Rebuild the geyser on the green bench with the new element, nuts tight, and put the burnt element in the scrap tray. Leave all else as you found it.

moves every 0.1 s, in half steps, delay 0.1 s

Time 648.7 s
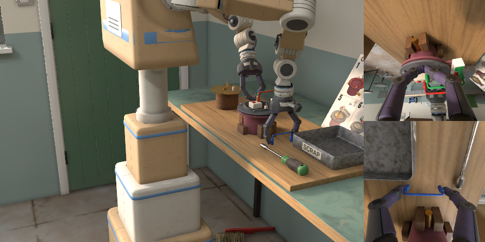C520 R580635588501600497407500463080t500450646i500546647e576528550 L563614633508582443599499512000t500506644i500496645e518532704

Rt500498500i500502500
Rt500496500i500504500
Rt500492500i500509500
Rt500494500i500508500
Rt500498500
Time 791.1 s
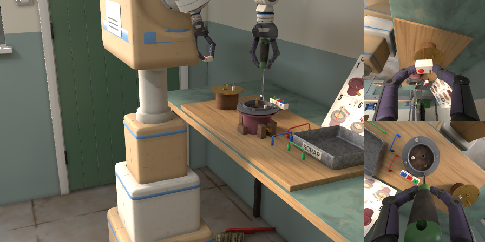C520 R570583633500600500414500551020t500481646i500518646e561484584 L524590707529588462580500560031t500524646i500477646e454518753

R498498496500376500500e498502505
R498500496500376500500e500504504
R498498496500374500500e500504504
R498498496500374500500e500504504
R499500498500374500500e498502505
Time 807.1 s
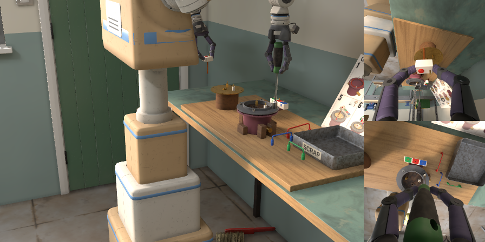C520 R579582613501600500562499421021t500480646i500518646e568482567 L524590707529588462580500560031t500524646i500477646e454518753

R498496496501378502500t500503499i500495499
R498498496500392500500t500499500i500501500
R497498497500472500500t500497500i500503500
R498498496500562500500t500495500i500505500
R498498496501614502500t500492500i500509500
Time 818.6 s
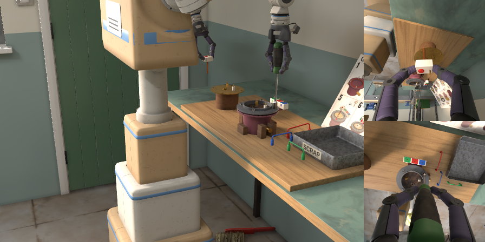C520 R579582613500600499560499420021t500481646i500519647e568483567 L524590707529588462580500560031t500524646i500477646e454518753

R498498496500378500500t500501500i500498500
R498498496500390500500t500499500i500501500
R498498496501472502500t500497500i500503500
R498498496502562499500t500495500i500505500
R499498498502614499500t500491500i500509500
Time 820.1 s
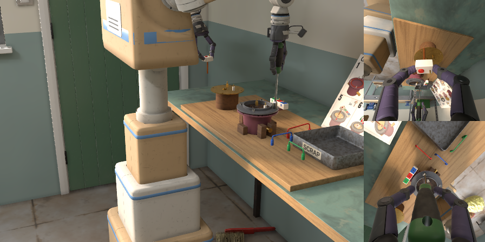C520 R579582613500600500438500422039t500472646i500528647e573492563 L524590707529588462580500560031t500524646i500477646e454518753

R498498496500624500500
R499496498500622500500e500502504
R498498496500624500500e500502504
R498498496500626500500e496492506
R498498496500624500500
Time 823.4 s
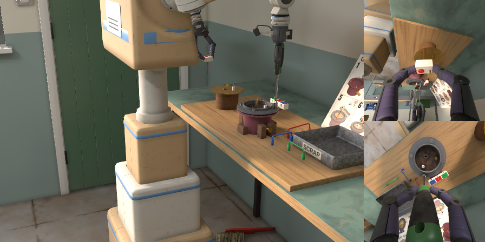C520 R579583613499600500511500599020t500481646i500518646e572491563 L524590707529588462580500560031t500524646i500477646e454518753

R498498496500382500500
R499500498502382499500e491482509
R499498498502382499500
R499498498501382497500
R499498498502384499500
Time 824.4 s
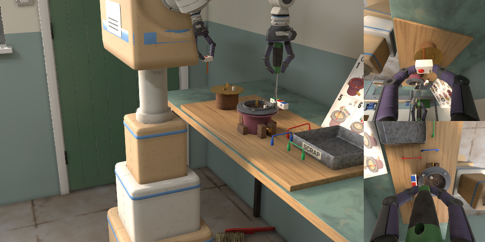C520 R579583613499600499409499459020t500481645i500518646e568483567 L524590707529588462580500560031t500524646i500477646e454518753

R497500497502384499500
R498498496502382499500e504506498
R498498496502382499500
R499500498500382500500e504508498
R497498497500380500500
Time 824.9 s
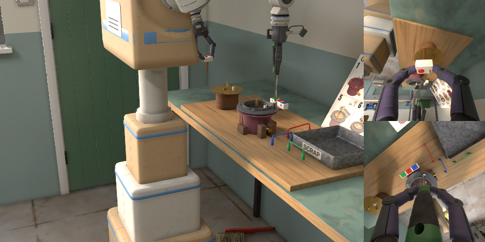C520 R579583613500600500489500401020t500481645i500518646e568483567 L524590707529588462580500560031t500524646i500477646e454518753

R498498496501382502500e502506499
R498500496501380502500
R498500496500380500500e504506498
R498498496500380500500
R498498496500390500500
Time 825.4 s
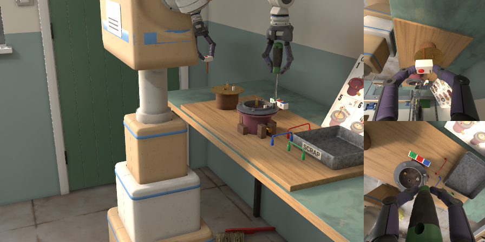C520 R579583613500600500581499441020t500481645i500518646e568483567 L524590707529588462580500560031t500524646i500477646e454518753

R498498496500430500500
R498498496500472500500
Rt500523490i500467483
Rt500517493i500475489
Rt500512496i500482493
R498494496
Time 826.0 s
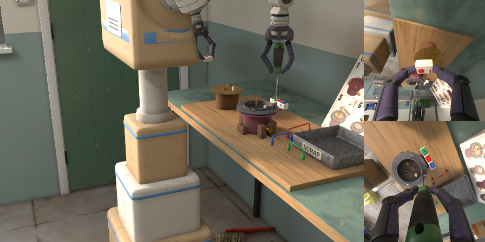C520 R579583613500600500598500480020t500481646i500518646e567482567 L524590707529588462580500560031t500524646i500477646e454518753

R498488496
R498478496
R498470496500502500500
R497468488499512503500
R495472478496528506500t500516494i500478491
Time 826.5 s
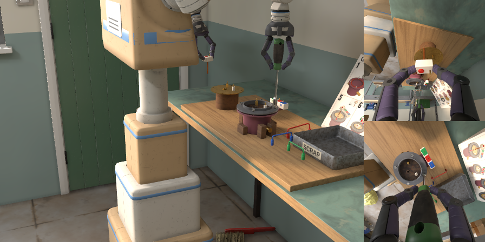C520 R579578613500600500598500478021t500480646i500518647e566480566 L524590707529588462580500560031t500524646i500477646e454518753

R493486461492556510500t500518493i500475489
R491500447487578515500t500521491i500471486
R490508439486588517500t500523490i500468484
R488510435486590517500t500525488i500465481
R488508435485590516500t500526488i500464480
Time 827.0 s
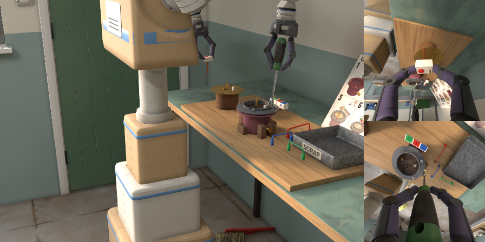C520 R577577602487599495569505428020t500481646i500518646e569481559 L524590707529588462580500560031t500524646i500477646e454518753

R487510433485592516500
R488510435489592518500
R488510435494590520500
R487508433503592521500
R486508431508590518500e476542370
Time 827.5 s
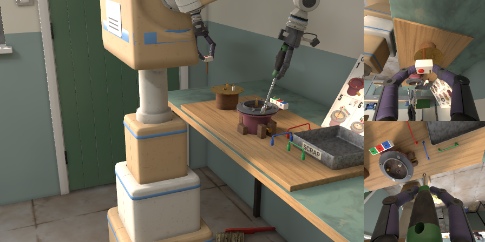C520 R574580586469595504494503400020t500481646i500518646e572490540 L524590707529588462580500560031t500524646i500477646e454518753

R486510431511590519500e459544365
R486510431511592519500
R485512434511592519500
R486516440511586519500
R487530451509570516500
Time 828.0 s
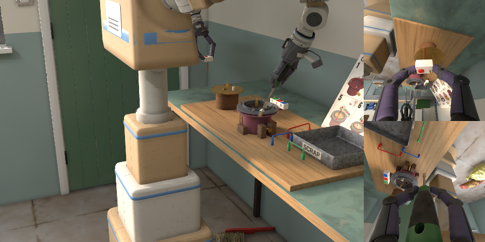C520 R571583570472587540423504437020t500481646i500518646e560502504 L524590707529588462580500560031t500524646i500477646e454518753

R490546463505550511500
R493566479502528505500
R496578491
R497576499e520526515
R497570499
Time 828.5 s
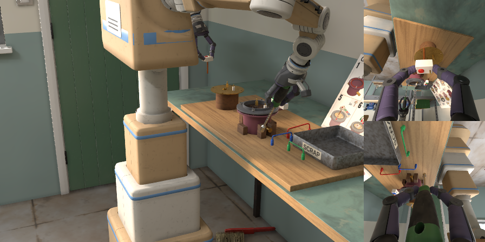C520 R570599564479584550407499463020t500481646i500518646e549513492 L525590707529588462580500561031t500524646i500477646e454518753

R497550499
R497532499
hold
R498502501
hold
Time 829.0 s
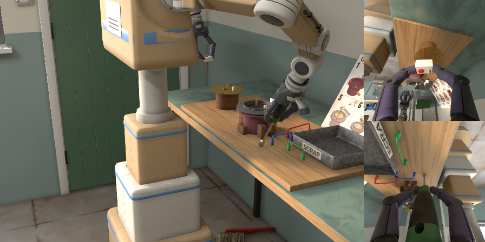C520 R570609563480584550407500463020t500481646i500518646e552517495 L524590707529588462580500560031t500524646i500477646e454518753

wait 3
R496496502
R497496503
hold
R498496501
hold
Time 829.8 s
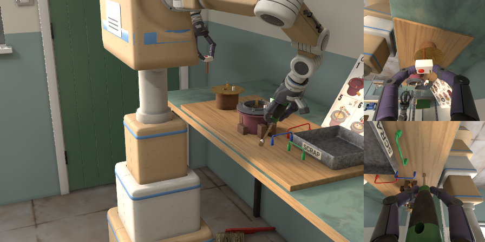C520 R569609564480584550407500463020t500481646i500518646e552517495 L525590707529588462580500560031t500524646i500477646e454518753

hold
R499502494497500499500t500520491i500470485
R503508488492500497500t500517493i500475489
R504510485489500496500t500514494i500478491
R505514482487500495500t500513495i500481492
R508524474481500491500t500511496i500483494
R509536467473500488500t500511496i500484494
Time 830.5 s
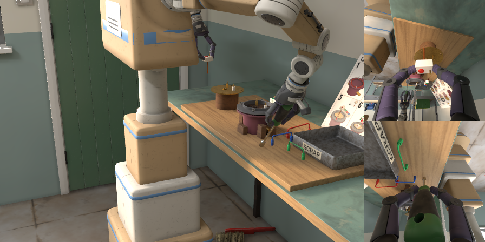C520 R571611561482587545407500463020t500481646i500518647e553517496 L524590707529588462580500560031t500524646i500477646e454518753

R509540467470500487500t500510497i500485495
R508542470470500487500i500486495
R508546474470500487500t500509497
R506548480470500487500i500487496
R506546484473500488500t500508497e528530538
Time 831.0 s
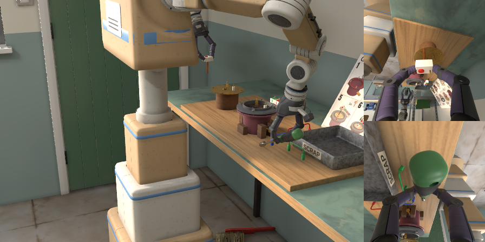C520 R574623553491597523407500463020t500481646i500518647e558519501 L525590707529588462580500560031t500524646i500477646e454518753

R503544488475500489500i500488496e524538538
R500538491479500492500
R500528496483502492500
hold
R497502499497500497500
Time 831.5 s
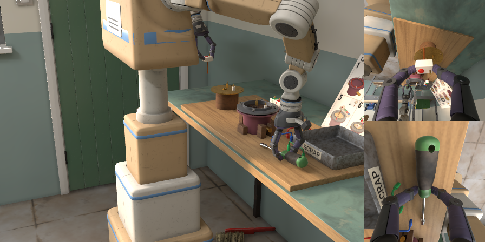C520 R575634550499600503407500463019t500481646i500518647e564526510 L525590707529588462580500560031t500524646i500477646e454518753

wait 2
R497498499t500505498i500491497
Rt500502499i500497499
Rt500499500i500501500
Rt500497500i500503500
Rt500495500i500505500
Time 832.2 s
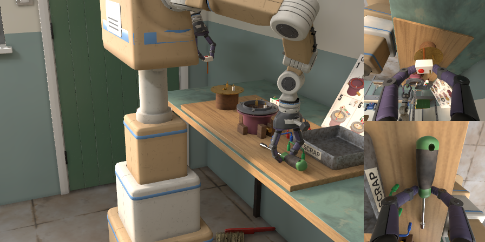C520 R575635549500600501407500463022t500480646i500519647e564527511 L524590707529588462580500560031t500524646i500477646e454518753

Rt500488500i500513500
Rt500489500i500512499
Rt500494500i500507500
Rt500499500i500501500
Rt500502500
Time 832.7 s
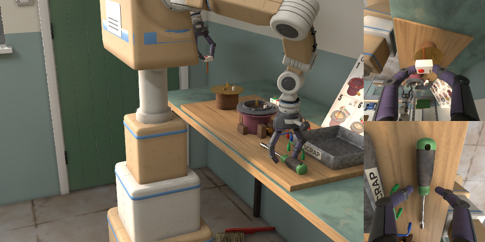C520 R575635549500600501407500463046t500468646i500531647e564527511 L524590707529588462580500560031t500524646i500477646e454518753

R500494500
R500474500t500501500
R497450499500502500500
R497428499500512500500
R497416499498526501500
R497410499498542501500
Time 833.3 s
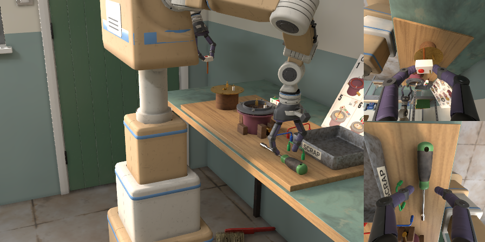C520 R575626549500600501406501466043t500470646i500530647e563522508 L525590707529588462580500560031t500524646i500477646e454518753

R497410499498552501500
R500420500498552501500
R497436499498542501500
R497464499498524501500
hold
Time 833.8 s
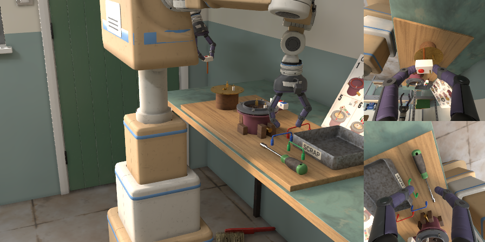C520 R575606549501600501400501504043t500470646i500530647e560514503 L524590707529588462580500560031t500524646i500477646e454518753

hold
hold
hold
R497496499
Rt500498501i500502501
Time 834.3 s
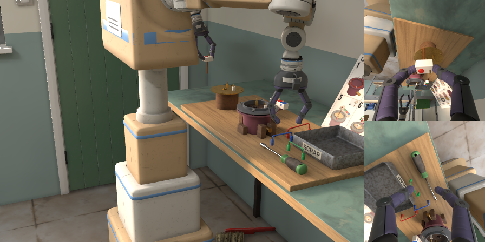C520 R575605549500600500400500508043t500470646i500530647e560514503 L525590707529588462580500560031t500524646i500477646e454518753

Rt500487504i500513503
Rt500472504i500528503
Rt500465500i500537499
Rt500472497i500532497
Rt500483496
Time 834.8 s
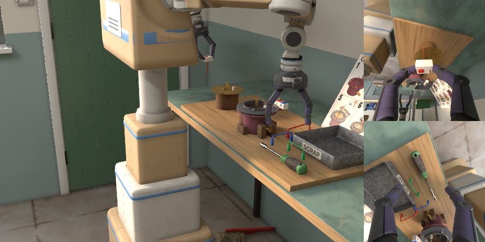C520 R575604549500600500400500508106t500438649i500561650e560514503 L524590707529588462580500560031t500524646i500477646e454518753

Rt500490497
hold
Rt500498499
Rt500501500 B500503500
B500513500
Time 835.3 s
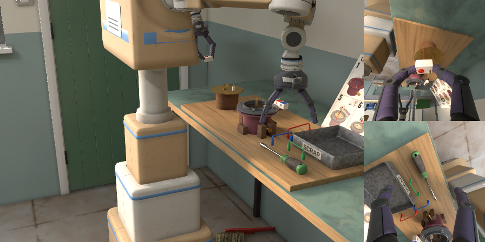C520 R575604549500600500400500508126t500425646i500574647e560514503 L524590707529588462580500560031t500524646i500477646e454518753

B499527499
B499541499
B499552499
B499558499
B499562499
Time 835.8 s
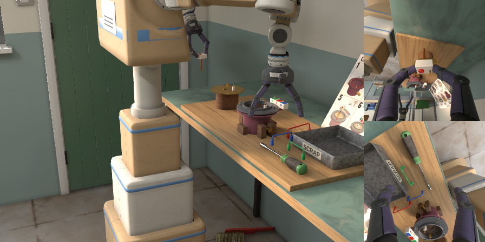C520 R568604566500600500400500508126t500426646i500574647e554514518 L517590724529588462580500560031t500524646i500477646e448518767

B499561499
B499556500
B499547500
B499534500
B499520500
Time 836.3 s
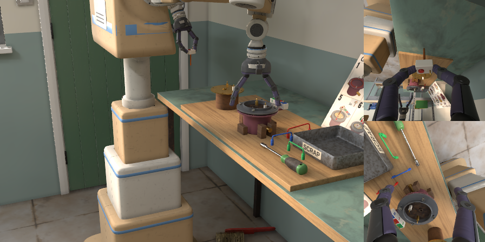C520 R557604592501600499400501508126t500426646i500574647e542514544 L507590750529587461580500560031t500524646i500477646e438518794

hold
hold
hold
hold
hold
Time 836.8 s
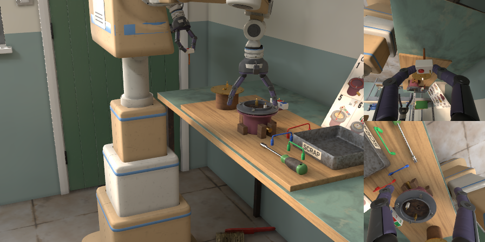C520 R556605594500600500400500508126t500426646i500574647e540514548 L506590751529588462580500560031t500524646i500477646e436518798

hold
hold
hold
R499500503500506500500t500505500i500494499
R501500506500512500500t500513500i500488499
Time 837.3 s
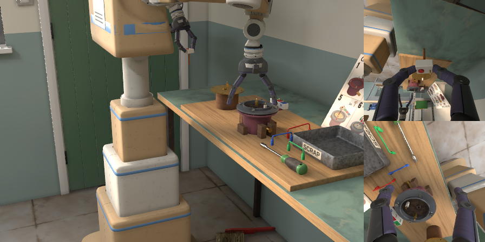C520 R556604594500600500400500509126t500426646i500574647e540514548 L505590752529588462580500560031t500524646i500477646e435518798

R501500508500514500500
R501500508500514500500t500510500i500489500
R500500509500516500500t500506500i500488500
R500500509500516500500t500505500i500488500
R501500506502514499500t500505500i500488500
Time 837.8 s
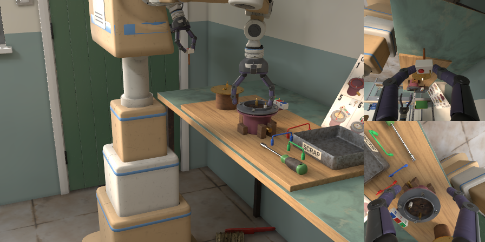C520 R556605596500600500402500522096t500442646i500555647e542514550 L505590752529588462580500560031t500524646i500477646e435518798

R501502506502514499500t500506500i500488496
R501502506500514500500t500507500i500495500
R501500508500514500500t500508500i500495496
R501500508500514500500t500508498
R500500509500514500500t500508495i500491489
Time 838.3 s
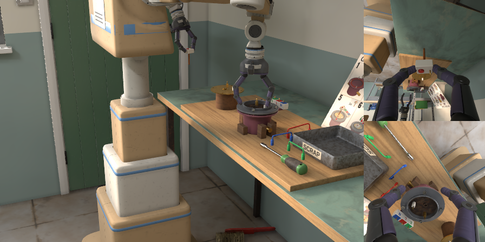C520 R557606598500600500406500534073t500452646i500542644e543515552 L505590752529588462580500560031t500524646i500477646e435518798

R500500509500510500500t500508492i500488488
R501500508t500510489i500489490
R501502506t500511489i500490495
R501502506t500509492i500491498
R501502506i500489499
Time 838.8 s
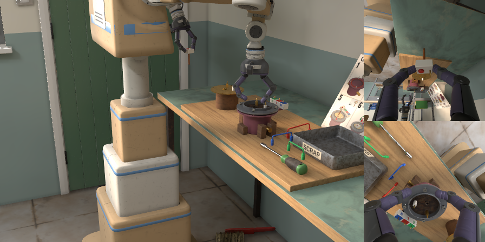C520 R558607601500600500408500539042t500468633i500527631e545515554 L505590752529588462580500560031t500524646i500477646e435518798

R501500508t500503499i500495500
R499500507t500504500i500495500
R499500507t500506500i500497500
R501502506t500506500
R501500508t500505500
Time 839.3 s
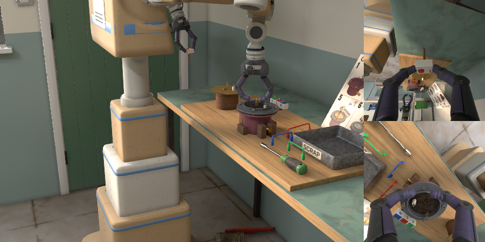C520 R558608603500600500408500539025t500476630i500518631e546516556 L505590752529588462580500560031t500524646i500477646e435518798

R501500508t500504500
R501500506t500504500
R500500504t500500499i500498499
Rt500502498i500495498
Rt500501499i500498499
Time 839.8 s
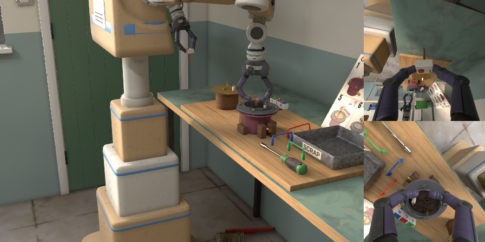C520 R559608604500600500408500539019t500480630i500516630e547516558 L505590752529588462580500560031t500524646i500477646e435518798

Rt500502501i500502501
R497500499t500501501
R497518499500498500500
R496534500
R496536500501498497500
R497526499
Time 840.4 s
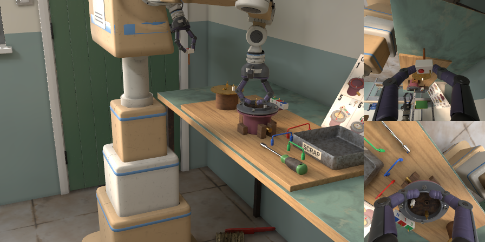C520 R559612605500600500408500538018t500482630i500517631e548518559 L505590752529588462580500560031t500524646i500477646e435518798

hold
R497502499
R497498499500500500500
Rt500505500i500495500
hold
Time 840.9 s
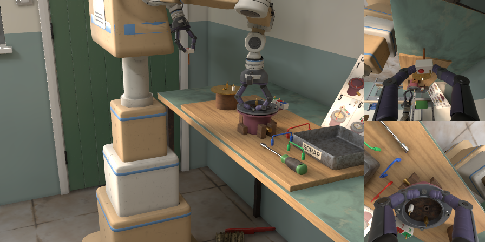C520 R559616605501600500407501538017t500483630i500517631e548520559 L505590752529588462580500560031t500524646i500477646e435518798

Rt500505500i500495500
Rt500503500i500495500
Rt500503500i500495500
Rt500503500i500495500
Rt500499500i500495500
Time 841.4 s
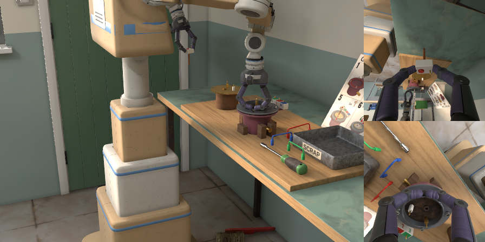C520 R559616605501600500407501538004t500489631i500510631e548520559 L505590752529588462580500560031t500524646i500477646e435518798

Rt500501499i500497498
Rt500503497i500494496
Rt500506496i500493494
Ri500493495
Rt500506497i500492495
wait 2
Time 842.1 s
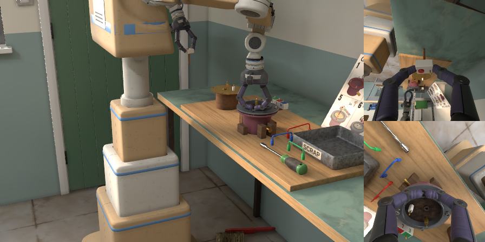C520 R559616605501600500407501538004t500488630i500509631e548520559 L505590752529588462580500560031t500524646i500477646e435518798

R499490498
R498482501
R500468504500502500500
R498460514500506500500
R502468552500522500500e524480544
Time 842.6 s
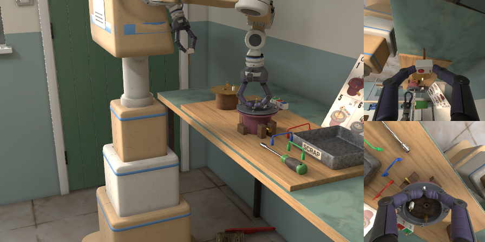C520 R559613605501600500408501538004t500488630i500509631e548519559 L505590752529588462580500560031t500524646i500477646e435518798

R504484591500540500500
R506496614500550500500e546496615
R504500619500552500500e535492620
R504500621500552500500
R505498617502552499500
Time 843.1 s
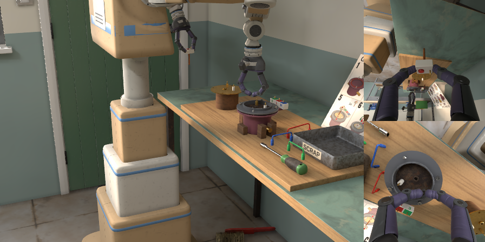C520 R560609627501600500425501566004t500488630i500509631e556516580 L506590752529588462580500560031t500524646i500477646e435518798

R506506614502554499500
R507514611502552499500
R504538582502536499500
R502564548502520499500
R500584520
